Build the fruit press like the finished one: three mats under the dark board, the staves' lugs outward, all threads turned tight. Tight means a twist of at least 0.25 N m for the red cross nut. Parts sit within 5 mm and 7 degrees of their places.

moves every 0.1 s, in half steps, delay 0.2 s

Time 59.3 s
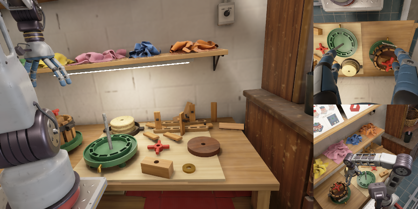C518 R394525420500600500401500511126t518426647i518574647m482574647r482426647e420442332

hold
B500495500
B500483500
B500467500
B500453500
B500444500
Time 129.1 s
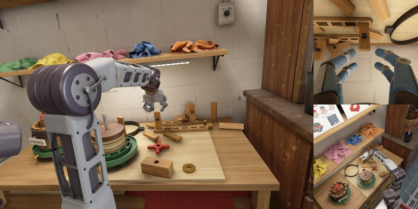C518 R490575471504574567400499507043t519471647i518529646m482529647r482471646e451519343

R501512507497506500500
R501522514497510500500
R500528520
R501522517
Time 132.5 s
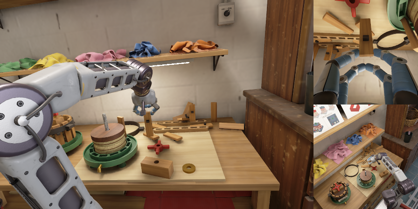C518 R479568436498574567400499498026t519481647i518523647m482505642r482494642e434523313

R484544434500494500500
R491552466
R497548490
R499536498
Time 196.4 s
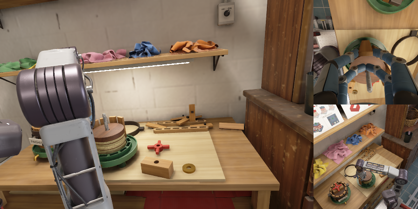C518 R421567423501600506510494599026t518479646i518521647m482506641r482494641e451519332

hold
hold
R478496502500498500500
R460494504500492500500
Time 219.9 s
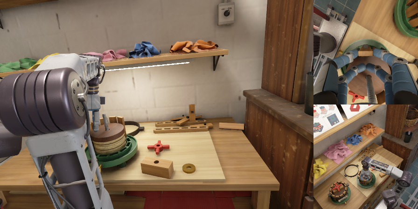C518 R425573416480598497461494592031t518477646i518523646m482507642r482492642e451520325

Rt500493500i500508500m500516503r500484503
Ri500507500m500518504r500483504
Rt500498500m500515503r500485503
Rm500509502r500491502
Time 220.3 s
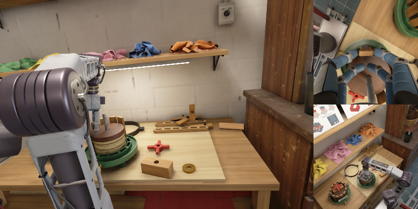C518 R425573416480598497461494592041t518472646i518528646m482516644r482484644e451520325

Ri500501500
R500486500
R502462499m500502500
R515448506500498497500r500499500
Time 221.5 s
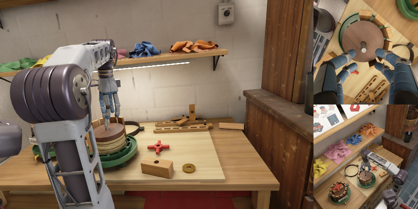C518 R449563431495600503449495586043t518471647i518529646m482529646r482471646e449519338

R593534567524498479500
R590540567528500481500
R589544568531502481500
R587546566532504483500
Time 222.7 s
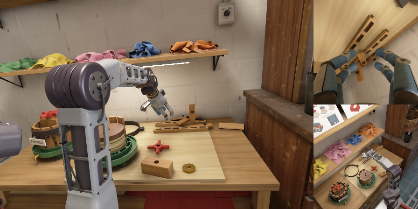C518 R505587473534582546443479580043t518471647i518529646m482529646r482471646e455520358

R563542542497498480500
R539530528497500487500
R518516514
hold
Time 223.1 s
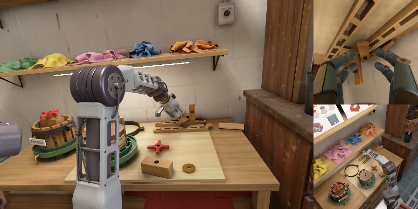C518 R521596483545577545440489579043t518471647i518529646m482529646r482471646e461524370

R500500500502500499500
hold
hold
R508510504502502503500
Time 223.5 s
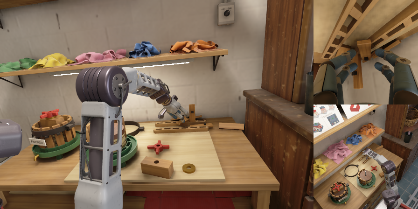C518 R522597484547576545440490579043t518471647i518529646m482529646r482471646e461524371

R516520510505506503500
R519526515
R515522513501502502500
R511514507
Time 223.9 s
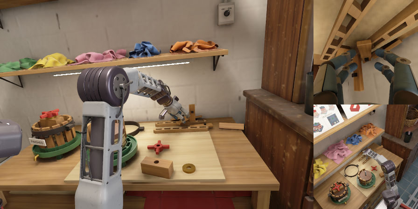C518 R524599485547576546442487580043t518471647i518529646m482529646r482471646e462525373

hold
hold
hold
Rt501503500i500497500m500497500r500503500
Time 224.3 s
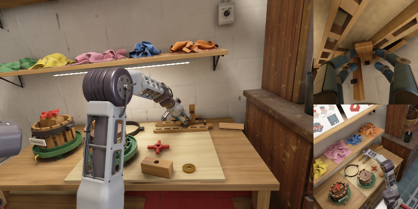C518 R526602486546576546442487580042t518471647i518529646m482529646r482471646e463526375

Rt501507500i500493500m500493500r500507500
Rt500510500i500490500m500490500r500510500
Rt500511500i500489500m500489500r500511500
Rt500501500i500498500m500498500r500502500
Rt500506497i500488496m500492497r500508497
Rt500513494i500478491m500484493r500516493
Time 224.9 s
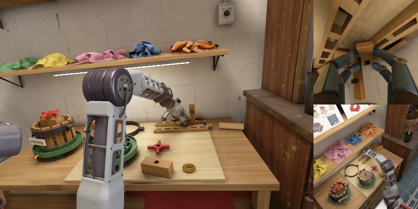C518 R526602486546576546442487580029t518479647i518523647m482519647r482481647e463526375

Rt500518492i500474488m500479490r500521490
Ri500476490r500515493
Rt500520492i500473489m500489495r500511495
R500494500m500490496r500510496
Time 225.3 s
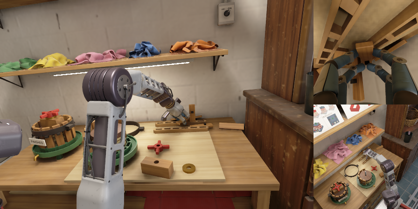C518 R526602486546576546442487580027t519479646i518521646m482506641r482494641e463526375

R500482500
R500474500
R500472500
R498478501
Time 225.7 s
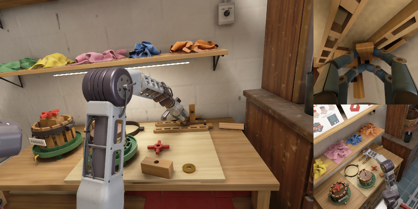C518 R526599486546576546442487580026t519479646i518521646m482506641r482494641e463525374

hold
hold
hold
hold
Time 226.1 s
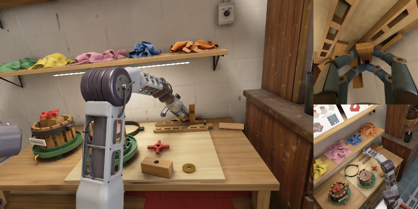C518 R525596487546576546442487581026t519479646i518521646m482506641r482494641e463525374

R481496485499486498500
R461492467495474497500
R449486441492468493500
R450490423491470492500
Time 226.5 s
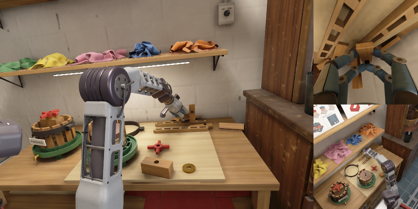C518 R522595483543576549435489575026t519479646i518521646m482506641r482494641e461524369

R467492402494484489500
R489500395494502489500
R505506392497518492500
R510508393499526496500
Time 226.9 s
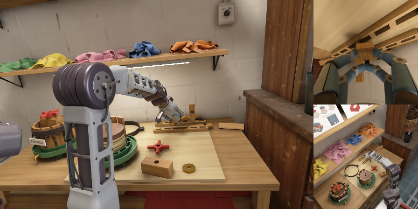C518 R515594465543575550426497568026t519479646i518521646m482506641r482494641e454519351

R510510393503532500500
R508512393504536505500
R506516394506540508500
R504516398507540509500
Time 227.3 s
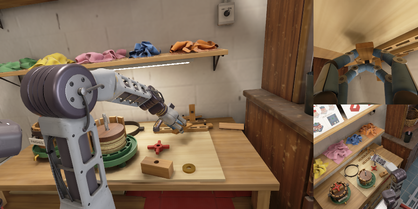C518 R517596443553575541442496581026t519479646i518521646m482506641r482494641e448519337

R502516415507536509500
R499514437506528508500
R499510466
R499504488501506502500
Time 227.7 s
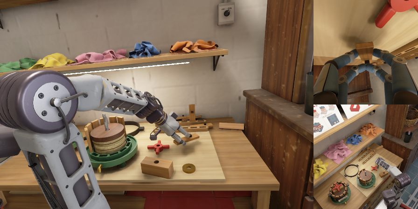C518 R518600425557576532464488593026t519479646i518521646m482506641r482494641e443519327

hold
hold
hold
hold
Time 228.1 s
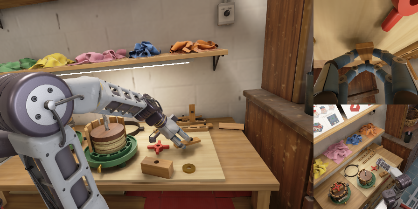C518 R517600424557576531467487593026t519479646i518521646m482506641r482494641e442520326

R501512502496496498500
R503524500492494496500
R503530500
R501524502
R500514500500498500500
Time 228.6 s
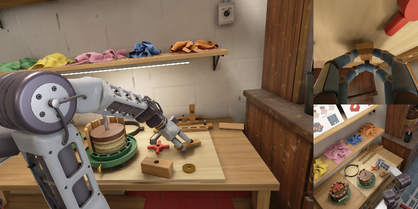C518 R518604424558576530464491593026t519479646i518521646m482506641r482494641e443519328

hold
hold
hold
Rt500510497i500486496m500495498r500505498
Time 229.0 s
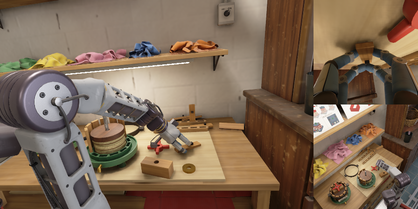C518 R518606424557576530463491593026t519479646i518521646m482506641r482494641e444519329

Rt499500500i500499500m500499500r500501500
Rt500499500i500501500m500501500r500499500
hold
Rt500499500m500501500r500499500
Rt500499500i500500499r500499500
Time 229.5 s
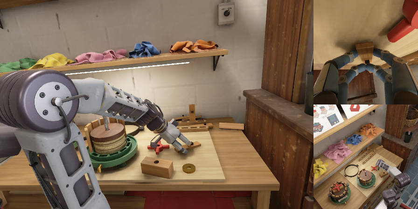C518 R518606424557576530463491593030t518478646i518524647m482507642r482493642e444519329

Rt500495500i500504500m500505501r500495501
Rt500491500i500508500m500515503r500485503
Rt500490500m500518504r500483504
Rt500491500i500504500m500515503r500485503
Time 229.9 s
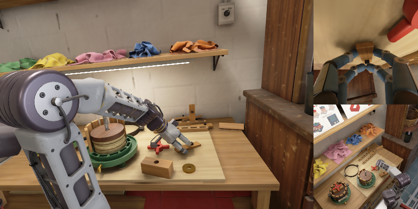C518 R518606424557576530463491593034t518475646i518526646m482510642r482490642e444519329

Rt500493500i500499500m500509502r500490502
Rm500505501
R500490500t501497501
R500470500
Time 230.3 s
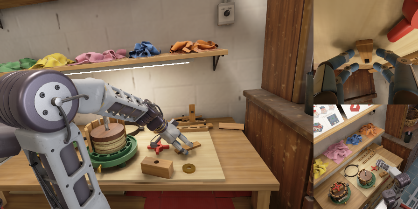C518 R518606424557576530463491593048t518466646i518530646m482527646r482473646e444519329

R501460502497500505500t500503500m500501500
R504470502491500515500t500506500r500499500
R507486502485500527500t500506500
R508496504481498535500t500504500
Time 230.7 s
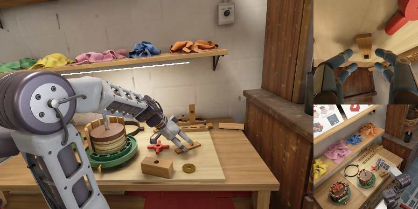C518 R518600424556578529463492593047t519466647i518529646m482528646r482472646e443519328

R509498505479498542500
R509500505477496546500
R509500505479496547500
R508502507479496547500
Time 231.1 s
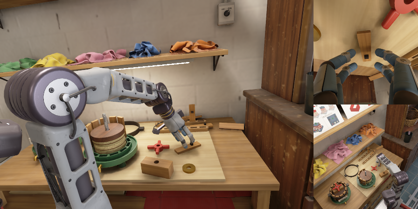C518 R519599424533593518464495593043t519471647i518529646m482529646r482471646e449519339

R509502505477496546500
R509504505477496546500
R509504505478498547500
R509506505477498548500
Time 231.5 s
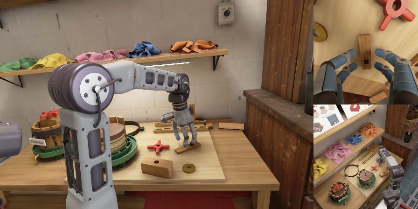C518 R519600425501600503462498593042t519471647i518529646m482529646r482471646e462520354

R509506505479496547500
R508506504479496547500
R507506502481498540500
R507510502483498534500
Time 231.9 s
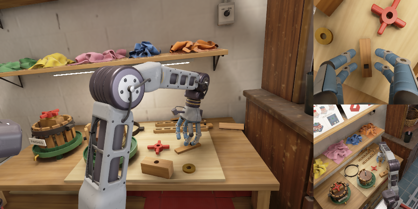C518 R520600426469594488461499592042t519471647i518529646m482529646r482471646e478527368

R504508502490498523500
hold
hold
hold
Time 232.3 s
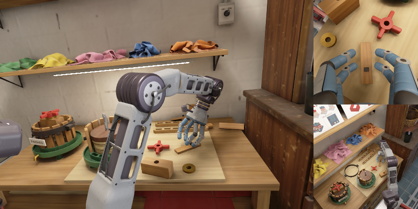C518 R521601426450584479460500592042t519471647i518529646m482529646r482471646e486532375

R489510496498500501500
R482518494497498502500
R479524493
R485522494
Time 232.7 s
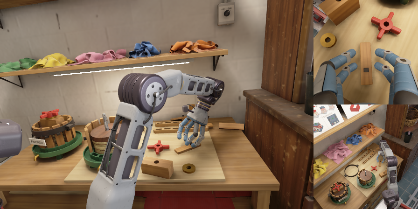C518 R519603425449583478460500592042t519471647i518529646m482529646r482471646e486532375

R491514495
hold
R500502500
hold
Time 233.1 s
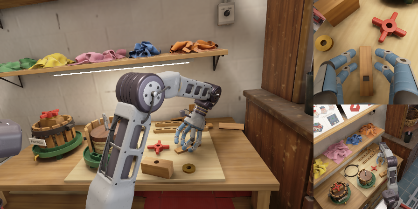C518 R517606424449583477459500591042t519471647i518529646m482529646r482471646e484531374

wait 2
Rt500503500i500497500m500497500r500503500
Rt500507500i500494500m500493500r500506500
Rt500510500i500490500m500490500r500510500
Rt500511500i500489500m500488500r500512500
Rt500505500i500490500m500490500r500513500
R498502501501500502500t500505500i500495500m500501500r500509500
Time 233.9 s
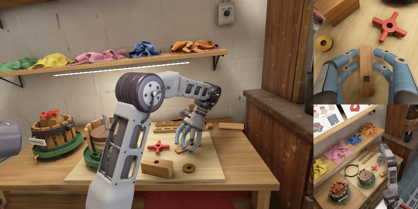C518 R517606424449583477459501591028t519479647i518522646m482522647r482474647e485531374

Rt500501500i500499500m500497499r500504499
R498504501t500505498i500494497m500490496r500511496
Rt500510495i500486493m500480492r500520492
Rt500516493i500478489m500472488r500530488
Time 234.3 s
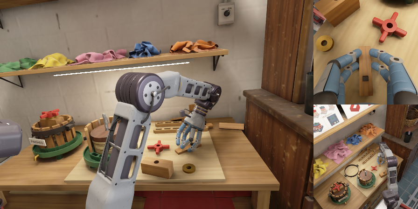C518 R517606424449583477459501591015t519484647i518515646m482521647r482475648e485531374

Rt500513494m500473488r500530488
Rt500505498i500492497m500477491r500526491
Rt500498501i500502502m500487496r500516496
Rt500492503i500510504m500495499r500507498
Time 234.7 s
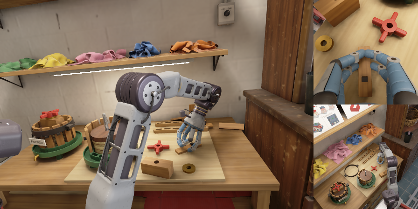C518 R517606424449583477459500591000t519493643i518504641m482518646r482476647e485531375

hold
Rt500498501i500503501m500490497r500512497
Rt500508496i500490495m500480492r500522492
Rt500515493i500480490m500472487r500530488
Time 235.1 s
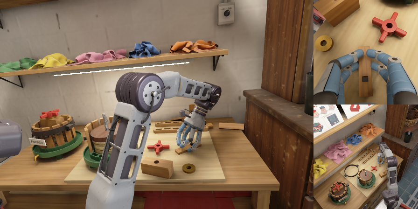C518 R517606424449583477459500591010t519486645i518512644m482519647r482475647e485531375

hold
Rt500505498i500493497m500477490r500526491
Rt500497501i500503502m500487496r500516496
Rt500492503i500510505m500495499r500508499
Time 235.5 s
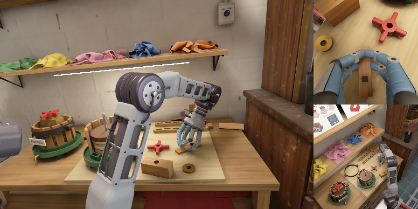C518 R517606424449583477459500591000t519493643i518504641m482518646r482475647e485531375

Ri500510504
Rt500498501i500503501m500490497r500512497
Rt500508497i500489495m500480492r500522493
Rt500515494i500480490m500472487r500530488
Rt500512494m500473487
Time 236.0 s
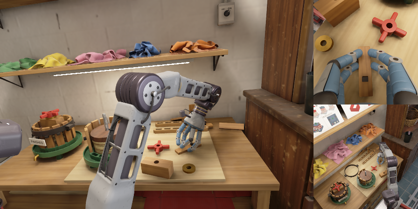C518 R517606424449583477459500591009t519487645i518512645m482519647r482475647e485531375

Rt500505497i500493496m500477490r500526490
Rt500497500i500503501m500487495r500516495
Rt500492503i500511504m500495498r500507498
hold
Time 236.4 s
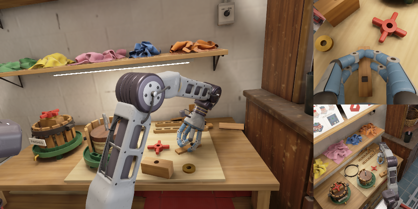C518 R517606424449583477459500591000t519492643i518504641m482518646r482475647e485531375

Rt500498501i500504502m500490497r500512497
Rt500508497i500489495m500480492r500522493
Rt500515493i500480490m500472487r500530488
hold
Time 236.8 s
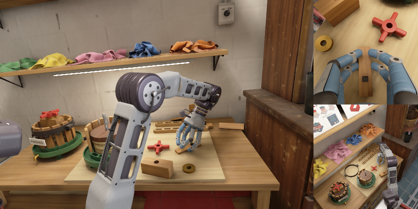C518 R517606424449583477459500591010t519487645i518512645m482519647r482475647e485531375

Rt500505498i500493497m500477491r500526491
Rt500497501i500503502m500487496r500516496
Rt500492503i500511505m500495499r500507499
Ri500510504
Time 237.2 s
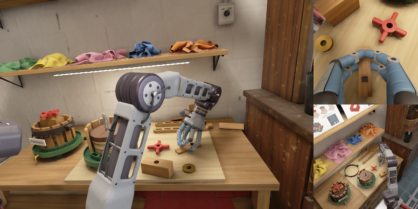C518 R517606424449583477459500591000t519493642i518504641m482518646r482476647e485531374

Rt500498501i500503501m500490497r500512497
Rt500508497i500489495m500480492r500522493
Rt500514494i500480490m500472487r500530488
hold
